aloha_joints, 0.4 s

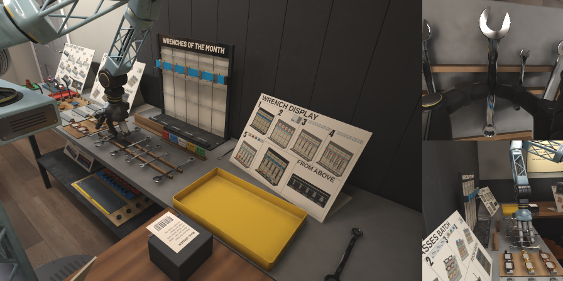R joints 38 60 46 136 -99 31 8, 486 68 878, 2 13 -99, 13 98 14, 6, tips 0 -17 158, 30 115 166, 0 12 159, -30 114 165. Torso joints 653. Camera -171 -827 1437, 75 46 -48, 53 -84 3
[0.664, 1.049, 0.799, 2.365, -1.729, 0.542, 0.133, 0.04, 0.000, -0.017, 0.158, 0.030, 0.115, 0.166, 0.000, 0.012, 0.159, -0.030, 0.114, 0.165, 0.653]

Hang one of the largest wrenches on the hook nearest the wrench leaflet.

[0.823, 0.910, 0.869, 2.365, -1.370, 0.452, -0.278, 0.00, 0.000, -0.012, 0.156, 0.030, 0.109, 0.169, 0.000, 0.006, 0.156, -0.030, 0.110, 0.169, 0.653]
